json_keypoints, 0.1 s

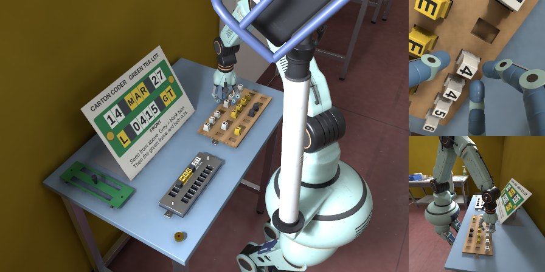R 436 -139 44, 0 0 -100, 98 21 0, 31, tips 0 -40 146, 13 8 146, -14 8 147. Base. Camera -329 809 1049, 48 -52 -71, -74 -68 0
{"arm": {"points": [436.5, -139.5, 163.5, 411.2, -144.6, 43.6, 461.2, -134.0, 43.5], "thumb": [0.0, -39.9, 146.4], "index": [13.2, 7.6, 146.4], "middle": [-13.6, 7.8, 146.8]}, "base": [0.0, 0.0, 0.000]}

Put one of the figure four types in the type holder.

{"arm": {"points": [436.2, -139.3, 158.2, 411.1, -144.8, 38.2, 461.5, -134.0, 38.2], "thumb": [0.0, -39.8, 146.5], "index": [13.1, 7.5, 146.5], "middle": [-14.2, 7.8, 146.2]}}
